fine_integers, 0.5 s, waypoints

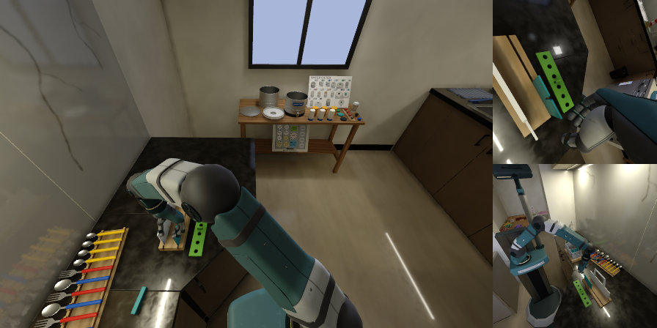R 379 421 148, -30 37 -88, 7 -91 -41, 25, tips 15 27 125, 24 67 125, 6 66 126. Base. Camera 22 165 820, 72 -7 -69, -10 -100 0
37930,42087,14822,-26978,-1799,3993,2465,1453,2679,12464,2397,6667,12501,641,6621,12566,0,0,0

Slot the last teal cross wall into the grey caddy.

42111,41187,12822,-27274,210,3598,2496,1465,2654,12406,2394,6674,12499,639,6665,12523,-9,0,5
